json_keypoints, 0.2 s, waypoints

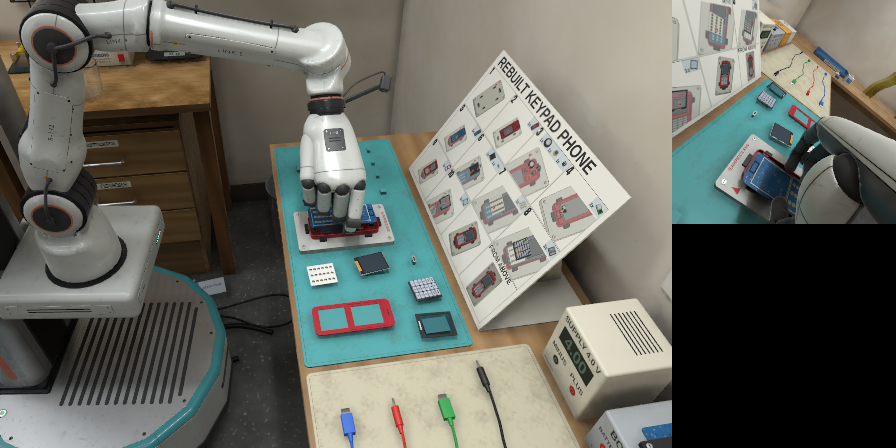R 618 -91 25, -1 1 -100, 14 -99 -1, 24, tips 24 36 155, 24 98 157, 9 63 94, -14 59 83, -31 58 76. Base. Camera 564 -820 704, 4 72 -69, 100 -4 2
{"arm": {"points": [619.1, -91.9, 145.3, 615.3, -69.2, 25.6, 621.3, -112.4, 25.1], "thumb": [23.6, 35.7, 154.8], "index": [23.6, 98.2, 156.5], "middle": [8.7, 62.9, 94.2], "ring": [-14.1, 59.4, 83.4], "little": [-30.8, 57.6, 76.0]}, "base": [0.0, 0.0, 0.000]}

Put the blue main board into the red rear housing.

{"arm": {"points": [619.9, -100.4, 143.3, 618.1, -87.2, 23.3, 621.8, -114.5, 23.4], "thumb": [24.2, 39.1, 154.3], "index": [23.9, 95.2, 155.4], "middle": [8.7, 63.0, 94.2], "ring": [-14.4, 58.8, 83.8], "little": [-29.9, 57.4, 77.3]}}
